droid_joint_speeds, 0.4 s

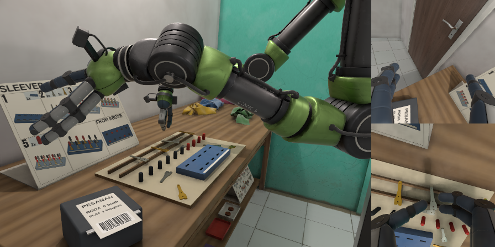R joints -8 31 61 39 -100 82, 623 -74 73, 0 0 -100, 35 -94 0, 18, tips 0 -19 130, 12 17 130, -12 17 130. L joints 36 -12 127 46 -48 84, 510 474 269, 65 57 -50, 75 -58 32, 126, tips 0 75 145, 12 -74 147, -12 -74 147. Torso joints 661. Base. Camera 109 739 364, 44 -86 -27, -88 -47 4

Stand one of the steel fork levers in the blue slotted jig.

[0.00, 0.00, 0.04, 0.00, -0.03, 0.02, 0.85, 0.000, 0.000, 0.000, 0.000, 0.000, 0.000, 0.000, 0.000, 0.000, 0.00, 0.01, 0.03, -0.03, -0.02, 0.04, 0.00, 0.000, 0.000, 0.000, 0.000, 0.000, 0.000, 0.000, 0.000, 0.000, -0.018, 0.000, 0.000, 0.000]
